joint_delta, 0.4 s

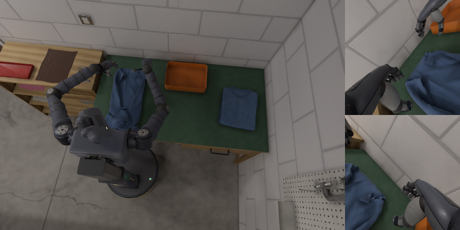R joints 52 17 -35 73 28 -64 15, 730 -134 925, 18 4 -98, 96 24 18, 65, tips 15 7 124, 21 87 125, 4 87 125, -13 87 122, -28 90 109. L joints 77 36 -83 83 61 -48 29, 675 121 932, 10 -6 -99, -89 43 -12, 65, tips 15 -6 124, 21 -87 125, 4 -87 125, -12 -87 121, -27 -88 109. Torso joints 687. Base. Camera -221 -410 2361, 36 2 -93, 7 -100 0

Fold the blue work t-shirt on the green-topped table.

R514458484450488509501501t500500500i500500500m500500500r500500500l500500500 L484435507380438511561501t500500500i500500500m500500500r500500500l500499500 B500500500
